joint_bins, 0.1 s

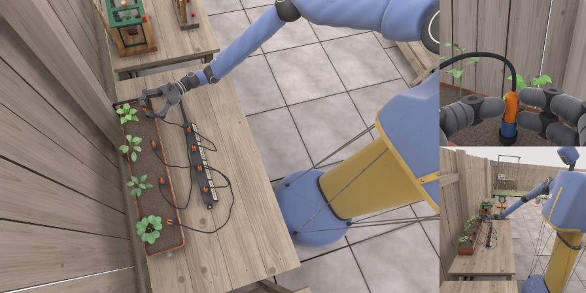R joints 17 60 -54 69 34 23 160, 849 -655 157, 96 27 -1, 27 -96 4, 13, tips 0 -20 159, 15 16 160, -15 15 160. Torso joints 937. Base. Camera 813 -18 1170, -19 -33 -93, -92 39 5

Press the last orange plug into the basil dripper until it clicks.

128 128 128 128 128 128 128 32 128 125 128 128 131 128 128 131 128 128 128 128 128
